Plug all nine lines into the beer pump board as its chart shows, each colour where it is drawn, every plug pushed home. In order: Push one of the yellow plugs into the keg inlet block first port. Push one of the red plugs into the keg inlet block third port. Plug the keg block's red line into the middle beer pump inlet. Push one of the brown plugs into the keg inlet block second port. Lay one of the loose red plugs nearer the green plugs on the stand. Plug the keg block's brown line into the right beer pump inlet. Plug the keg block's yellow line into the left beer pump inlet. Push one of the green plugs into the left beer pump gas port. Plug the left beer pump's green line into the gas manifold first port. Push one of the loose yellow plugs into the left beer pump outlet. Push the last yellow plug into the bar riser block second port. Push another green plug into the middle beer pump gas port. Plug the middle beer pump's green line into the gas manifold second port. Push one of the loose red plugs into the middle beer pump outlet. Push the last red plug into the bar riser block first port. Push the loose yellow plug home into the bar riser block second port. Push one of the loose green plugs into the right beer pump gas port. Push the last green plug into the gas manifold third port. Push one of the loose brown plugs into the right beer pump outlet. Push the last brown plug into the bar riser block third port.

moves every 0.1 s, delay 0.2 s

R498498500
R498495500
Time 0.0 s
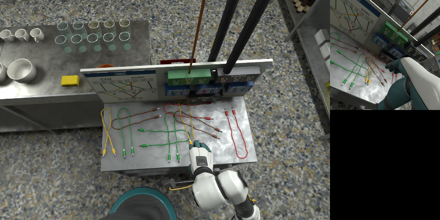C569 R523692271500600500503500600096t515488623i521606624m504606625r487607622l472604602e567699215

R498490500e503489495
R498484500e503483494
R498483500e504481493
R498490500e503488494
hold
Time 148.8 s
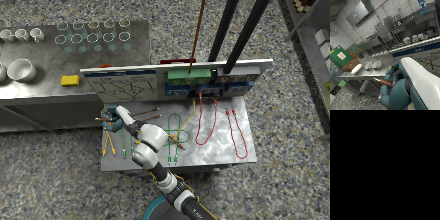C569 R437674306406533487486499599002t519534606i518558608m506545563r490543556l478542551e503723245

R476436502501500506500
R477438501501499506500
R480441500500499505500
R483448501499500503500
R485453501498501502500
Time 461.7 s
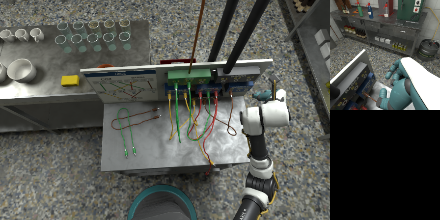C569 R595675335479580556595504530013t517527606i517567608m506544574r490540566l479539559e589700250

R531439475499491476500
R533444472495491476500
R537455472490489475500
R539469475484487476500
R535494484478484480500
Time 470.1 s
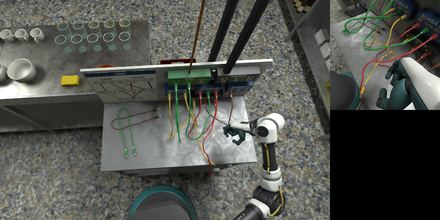C569 R581743298473582450442527577013t517527606i517567608m506544574r490540566l479539559e608728227

B485498425
B485498426
B485499430
B487499436
B489499445
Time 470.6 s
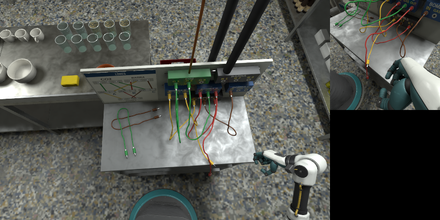C569 R610743263461583459464527589013t517527606i517567608m506544574r490540566l479539559e617729188

B492498458
B494499472
B497500487
hold
hold
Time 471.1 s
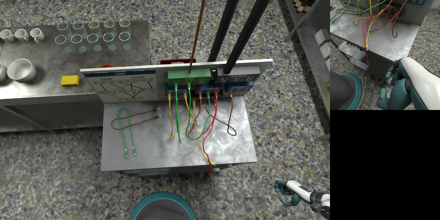C569 R622743238455583466478527594013t517527606i517567608m506544574r490540566l479539559e617729166

hold
hold
hold
hold
hold
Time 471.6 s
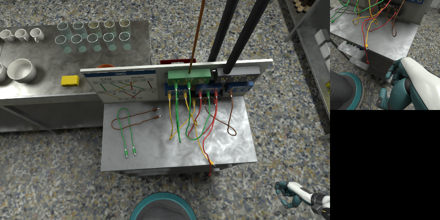C569 R622743238455583466478527594013t517527606i517567608m506544574r490540566l479539559e617729167

R495509505505495499500
R492521510511490497500
R488533515518485496500
R486538517522482494500
R483541517524480493500
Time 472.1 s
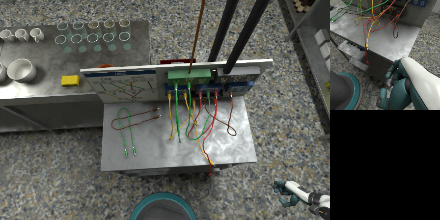C569 R621749241460586470471519594013t517527606i517567608m506544574r490540566l479539559e616731165

R483542516525479492500
R483541514526479492500
R483540513527480492500
R483539510527480491500
R483538509527481489500
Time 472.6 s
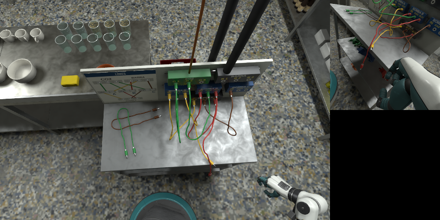C569 R614770250476597497441488580013t517527606i517567608m506544574r490540566l479539559e613740160

R483535507527481488500
R483533506527482488500
R483531505527482487500
R483530503527483486500
R482528502528484485500
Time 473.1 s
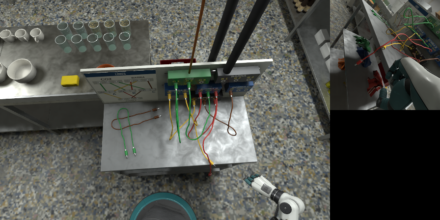C569 R607788255489593535416472547013t517527606i517567608m506544574r490540566l479539559e608747154

R482525501527484485500
R483522500526485485500
R484519499524486485500
R485515499521488486500
R486512499519490487500
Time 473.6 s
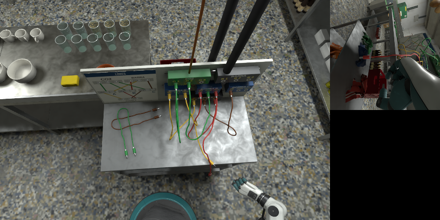C569 R599801258495571571402481512013t517527606i517567608m506544574r490540566l479539559e602754149

R488509499516492489500
R490506498513493491500
R493503499508495495500
hold
hold
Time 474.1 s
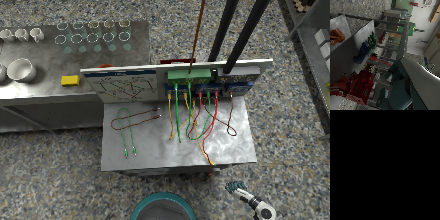C569 R593805258495549587400499494013t517527606i517567608m506544574r490540566l479539559e599757146

hold
hold
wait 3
R486505504498503500500
R472511507497505501500
R457517506498507500500
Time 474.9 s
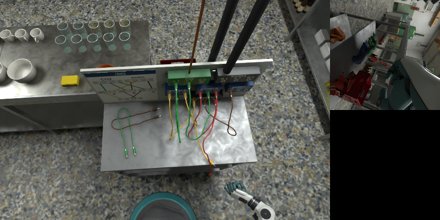C569 R593806258494548587400500493013t517527606i517567608m506544574r490540566l479539559e597759146

R452517503500508497500
R449513499503508496500
R453508497504508497500
R463508503504507499500
R475509510503505501500
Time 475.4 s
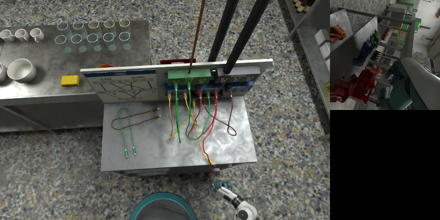C569 R573813259506548587400502505013t517527606i517567608m506544574r490540566l479539559e574774141

R487506510
R495503505
hold
hold
hold
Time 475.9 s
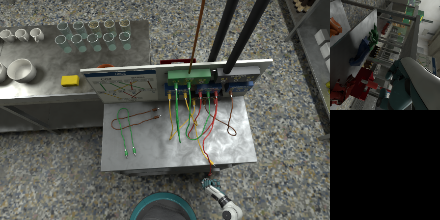C569 R564816262510546588401501511013t517527606i517567608m506544574r490540566l479539559e563780143

R500506511499499498500t499494501i499505500
R501513520499498496500
R502516524t500496500
R502513518499500498500
R501507511
